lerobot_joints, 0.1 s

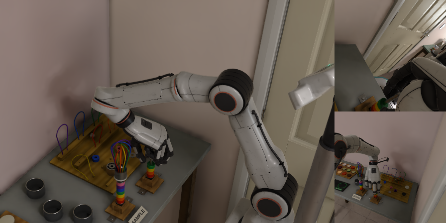R joints -6 24 96 -55 120 118, 497 -29 114, -4 -1 -100, -86 -50 4, 30, tips 21 41 176, 34 92 178, 9 92 178, -14 58 87, -31 56 79. Torso joints 510. Base. Camera -148 1135 1395, 36 -69 -63, -86 -50 6
{"j1.pos": -6.0, "j2.pos": 23.7, "j3.pos": 96.0, "j4.pos": -55.2, "j5.pos": 119.7, "j6.pos": 117.8, "grip.pos": 22, "thumb_x.pos": 20.9, "thumb_y.pos": 41.0, "thumb_z.pos": 176.2, "index_x.pos": 33.7, "index_y.pos": 92.2, "index_z.pos": 177.9, "middle_x.pos": 8.6, "middle_y.pos": 92.0, "middle_z.pos": 177.9, "ring_x.pos": -14.0, "ring_y.pos": 58.3, "ring_z.pos": 87.1, "little_x.pos": -30.8, "little_y.pos": 56.3, "little_z.pos": 79.2, "t1.pos": 509.7, "forward.pos": 0.0, "left.pos": 0.0, "turn_left.pos": 0.0}

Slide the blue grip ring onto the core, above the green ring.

{"j1.pos": -6.0, "j2.pos": 20.4, "j3.pos": 94.0, "j4.pos": -59.2, "j5.pos": 126.2, "j6.pos": 112.8, "grip.pos": 22, "thumb_x.pos": 21.2, "thumb_y.pos": 41.3, "thumb_z.pos": 176.3, "index_x.pos": 33.7, "index_y.pos": 92.3, "index_z.pos": 177.9, "middle_x.pos": 8.5, "middle_y.pos": 92.1, "middle_z.pos": 177.9, "ring_x.pos": -14.0, "ring_y.pos": 57.5, "ring_z.pos": 92.8, "little_x.pos": -29.8, "little_y.pos": 55.3, "little_z.pos": 84.2, "t1.pos": 509.7, "forward.pos": 0.0, "left.pos": 0.0, "turn_left.pos": 0.0}
